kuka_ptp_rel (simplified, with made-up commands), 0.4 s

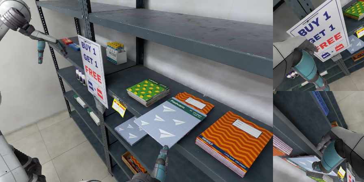R joints 18 52 51 78 82 -96 127, 534 -833 1221, 91 41 9, 8 4 -100, 45, tips 21 25 153, 30 91 154, 6 91 154. L joints 137 30 -86 132 93 -93 102, 415 -37 1391, 0 0 -100, -100 0 0, 119, tips 21 14 152, 30 -130 154, 6 -130 154. Torso joints 554. Camera 220 -1048 1745, 54 64 -54, 77 -64 0

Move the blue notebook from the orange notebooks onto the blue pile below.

R: PTP_REL {A1 -0.37, A2 -0.63, A3 0.41, A4 1.48, A5 -0.50, A6 0.44, A7 1.10}
R: GRIP(44.7)
L: PTP_REL {A1 0.02, A2 0.15, A3 0.04, A4 0.12, A5 0.03, A6 -0.01, A7 0.01}
